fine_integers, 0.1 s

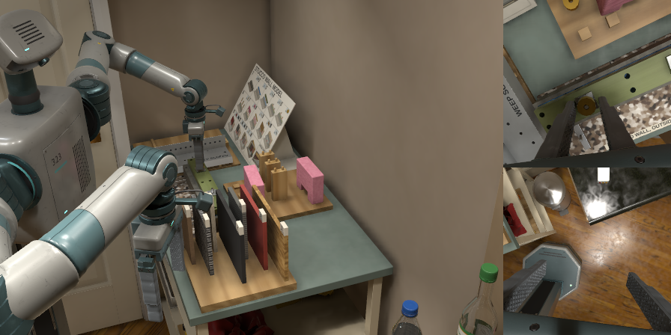R 439 -281 380, 0 0 -100, 0 -100 0, 128. L 236 627 114, 0 0 -100, 21 -98 0, 37. Base. Camera 785 -1100 1146, -18 84 -51, 98 19 -4
43914,-28149,37967,31416,-9,-37,12800,23572,62674,11398,-31231,-3337,10,3728,0,0,0

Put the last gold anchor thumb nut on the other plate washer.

43910,-28176,37962,31420,-9,-34,12800,25650,63481,12746,-31155,-4018,29,4428,-13,13,-1
